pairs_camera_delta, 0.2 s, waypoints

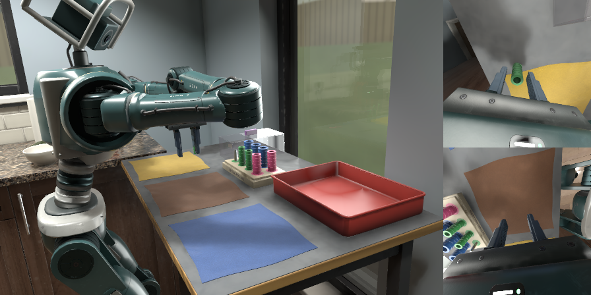R -96 10 1018, 7 96 27, -92 17 -35, 42. L -106 -23 1434, 7 96 28, -3 28 -96, 42. Base. Camera 406, -6 -96 -27

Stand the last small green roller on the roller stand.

L: position x=+0 y=+0 z=+0 rotation rx=+0.0 ry=+0.1 rz=+0.0 grip=-3 | base forward=+0 left=+0 turn_left=+0.0
